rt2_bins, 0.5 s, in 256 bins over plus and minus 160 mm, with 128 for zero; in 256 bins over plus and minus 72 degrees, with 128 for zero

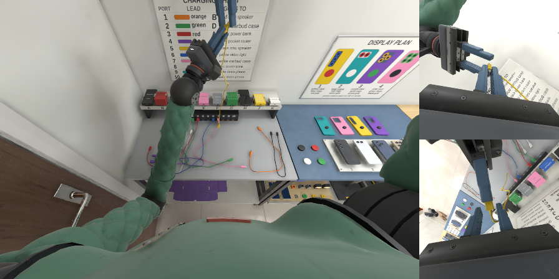R 649 -152 1397, -13 -18 -98, 78 58 -21, 30. L 631 -135 1373, 58 -64 50, 15 -52 -84, 8. Base. Head -9 54. Camera 135 -15 1549, 57 -9 -82, -16 -99 0

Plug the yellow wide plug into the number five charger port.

0 128 128 128 128 128 128 245 128 128 128 128 128 128 255 128 128 128 128 128
